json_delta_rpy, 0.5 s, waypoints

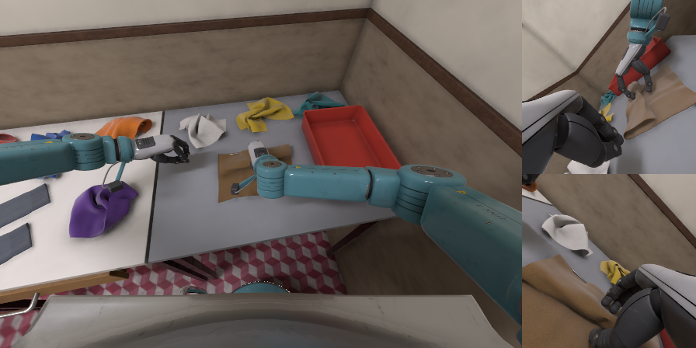R 524 16 30, 30 5 -95, 94 15 30, 35, tips 15 22 124, 21 72 125, 4 72 125. L 504 227 78, 25 -35 -90, -43 80 -43, 0, tips 13 -40 124, 22 -48 125, 4 -50 125. Base. Head 0 57. Camera 143 0 555, 54 0 -84, 0 -100 0

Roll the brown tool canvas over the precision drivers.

{"right": {"position": {"x": -17.0, "y": -3.8, "z": 1.6}, "rotation": {"roll": -1.0, "pitch": 4.6, "yaw": 0.0}, "grip": 0.41, "thumb": {"thumb_x": 0.0, "thumb_y": -1.7, "thumb_z": 0.0}, "index": {"index_x": 0.0, "index_y": 1.8, "index_z": 0.0}, "middle": {"middle_x": 0.0, "middle_y": 2.3, "middle_z": 0.0}}, "left": {"thumb": {"thumb_x": -0.1, "thumb_y": -3.2, "thumb_z": -0.9}, "index": {"index_x": 0.3, "index_y": -2.4, "index_z": 0.1}, "middle": {"middle_x": 0.1, "middle_y": 0.6, "middle_z": 0.4}}, "base": {"forward": 0.0, "left": -0.1, "turn_left": 0.0}}
